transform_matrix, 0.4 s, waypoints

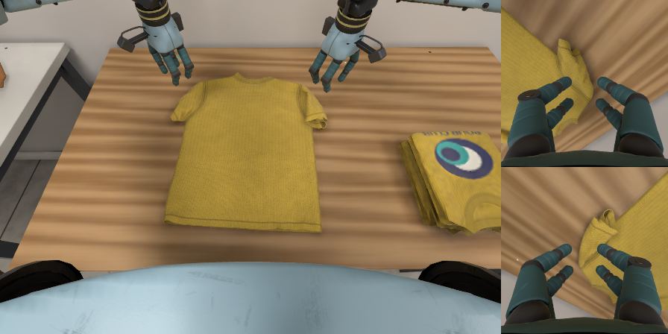R 572 -196 113, 7 -3 -100, -63 77 -7, 35, tips 18 -25 131, 19 26 131, -19 26 131, -19 -26 131. L 595 192 113, 7 3 -100, 75 66 7, 35, tips 19 25 131, 19 -26 131, -19 -25 131, -19 26 131. Base. Head 0 62. Camera 119 0 493, 47 0 -88, 0 -100 0
right matrix: -0.771 -0.632 0.072 0.572 -0.635 0.771 -0.035 -0.196 -0.034 -0.072 -0.997 0.113; gripper: 0.035; thumb: 0.018 -0.025 0.131; index: 0.019 0.026 0.131; middle: -0.019 0.026 0.131; ring: -0.019 -0.026 0.131
left matrix: -0.660 0.748 0.072 0.595 0.751 0.660 0.027 0.192 -0.027 0.072 -0.997 0.113; gripper: 0.035; thumb: 0.019 0.025 0.131; index: 0.019 -0.026 0.131; middle: -0.019 -0.025 0.131; ring: -0.019 0.026 0.131
base: 0.000 0.000 0.000
head: 0.001 1.082

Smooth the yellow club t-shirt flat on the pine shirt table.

right matrix: -0.970 -0.242 -0.007 0.569 -0.242 0.970 -0.002 -0.198 0.007 -0.001 -1.000 0.029; gripper: 0.034; thumb: 0.018 -0.026 0.132; index: 0.019 0.025 0.131
left matrix: -0.894 0.447 -0.005 0.594 0.447 0.895 0.001 0.192 0.005 -0.001 -1.000 0.029; gripper: 0.034; index: 0.019 -0.025 0.131; middle: -0.019 -0.026 0.131; ring: -0.019 0.025 0.131
